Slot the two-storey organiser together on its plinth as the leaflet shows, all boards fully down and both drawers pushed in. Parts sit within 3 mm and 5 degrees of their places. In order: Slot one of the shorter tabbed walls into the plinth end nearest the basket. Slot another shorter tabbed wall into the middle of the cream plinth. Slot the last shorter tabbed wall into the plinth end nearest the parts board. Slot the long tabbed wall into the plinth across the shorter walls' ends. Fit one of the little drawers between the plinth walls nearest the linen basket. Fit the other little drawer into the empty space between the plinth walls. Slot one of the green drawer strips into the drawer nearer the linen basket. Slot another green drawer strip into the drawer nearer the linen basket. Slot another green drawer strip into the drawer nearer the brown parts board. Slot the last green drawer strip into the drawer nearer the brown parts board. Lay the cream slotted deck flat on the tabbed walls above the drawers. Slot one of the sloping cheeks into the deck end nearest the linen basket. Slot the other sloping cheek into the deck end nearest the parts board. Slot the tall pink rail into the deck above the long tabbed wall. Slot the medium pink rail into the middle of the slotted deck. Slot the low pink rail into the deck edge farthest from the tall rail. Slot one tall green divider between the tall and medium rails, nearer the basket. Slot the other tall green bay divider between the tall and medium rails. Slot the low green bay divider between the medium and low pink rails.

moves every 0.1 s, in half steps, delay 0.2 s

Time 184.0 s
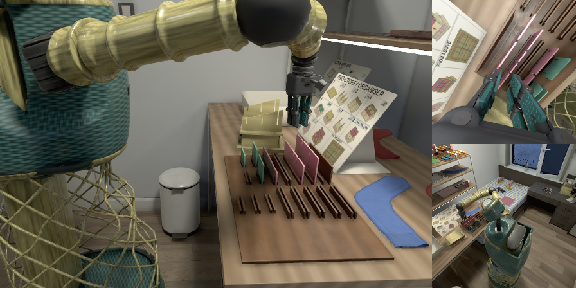C522 R568575489500600500405500469022e522495380

R523522459500528500500
R522532464500524500500
R513534477500514500500
R503532493
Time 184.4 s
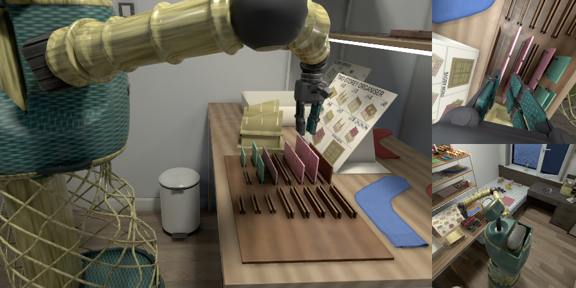C522 R573580479500600499400500494022e520497374

R499520502
hold
hold
hold
